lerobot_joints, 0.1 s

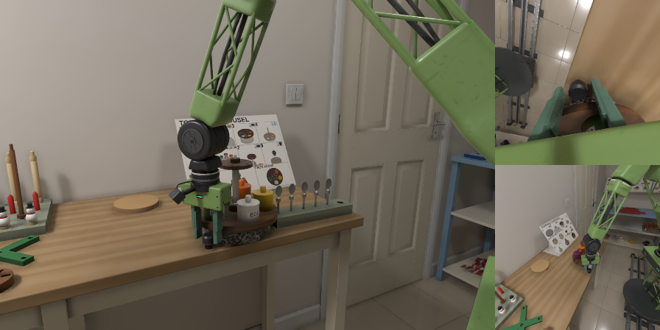R joints -16 36 121 0 23 94, 698 183 24, 0 0 -100, 98 21 0, 46. Torso joints 611. Base. Camera 154 669 376, 64 -74 -23, -76 -65 0
{"j1.pos": -16.0, "j2.pos": 36.0, "j3.pos": 121.2, "j4.pos": 0.1, "j5.pos": 22.8, "j6.pos": 94.0, "grip.pos": 44, "t1.pos": 611.4, "forward.pos": 0.0, "left.pos": 0.0, "turn_left.pos": 0.0}

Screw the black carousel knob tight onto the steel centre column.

{"j1.pos": -16.0, "j2.pos": 36.5, "j3.pos": 121.3, "j4.pos": 0.1, "j5.pos": 22.2, "j6.pos": 94.0, "grip.pos": 44, "t1.pos": 611.5, "forward.pos": 0.0, "left.pos": -0.1, "turn_left.pos": 0.0}
